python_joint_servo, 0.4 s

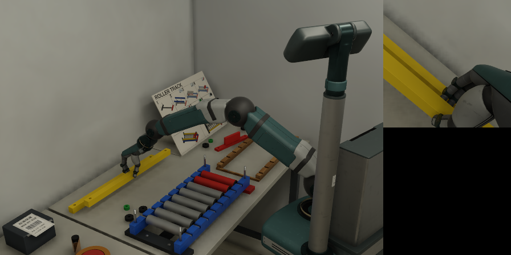R joints -22 49 68 26 6, 729 294 59, -2 6 -100, 96 29 0, 18, tips 16 31 124, 23 64 125, 7 63 125. Torso joints 499. Base. Camera -640 1078 955, 71 -57 -41, -63 -77 -2
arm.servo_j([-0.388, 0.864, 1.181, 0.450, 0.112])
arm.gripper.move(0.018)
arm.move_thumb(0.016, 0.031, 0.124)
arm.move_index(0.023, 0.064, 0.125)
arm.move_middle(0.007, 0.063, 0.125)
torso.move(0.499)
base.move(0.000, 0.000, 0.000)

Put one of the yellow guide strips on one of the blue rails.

arm.servo_j([-0.388, 0.850, 1.174, 0.471, 0.112])
arm.gripper.move(0.003)
arm.move_thumb(0.019, 0.060, 0.112)
arm.move_index(0.021, 0.049, 0.120)
arm.move_middle(0.006, 0.048, 0.118)
